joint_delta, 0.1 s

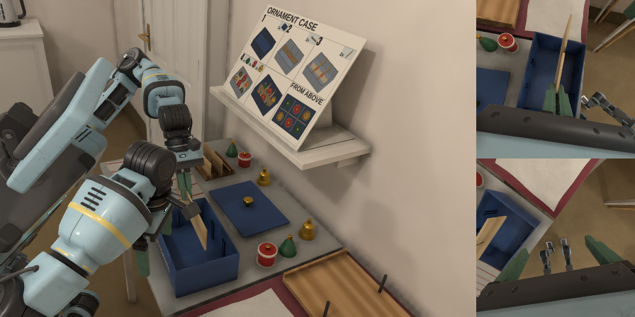R joints 146 21 -72 85 -74 115 -110, 518 -94 1005, 0 0 -100, 0 -100 0, 110. L joints 7 137 48 116 129 -50 -2, 506 148 963, 29 -40 -87, -81 -58 0, 4. Torso joints 231. Base. Camera 760 -637 1587, -13 84 -52, 98 20 7

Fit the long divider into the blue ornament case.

L498500498502497504500496 B500500500
